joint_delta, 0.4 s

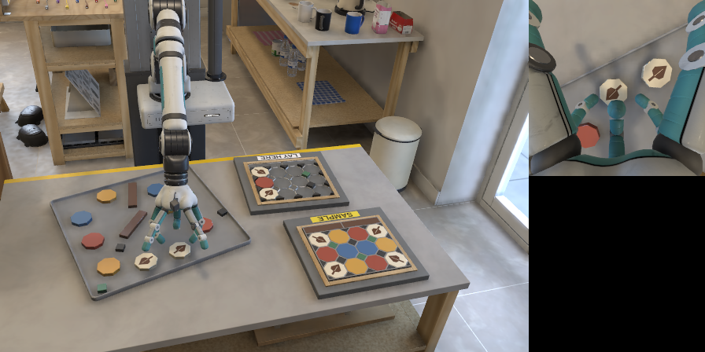R joints 5 36 91 -5 29 152, 743 -70 56, 40 -8 -92, -83 -46 -32, 104, tips 0 -119 127, 111 -36 130, 24 33 147, 12 -17 93, -39 -12 147. Torso joints 511. Base. Camera 1738 -170 969, -78 25 -58, 27 96 6

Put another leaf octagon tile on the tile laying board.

R493509500497491507501t500500500i500500500m500500500r500500500l500500500 B500500500
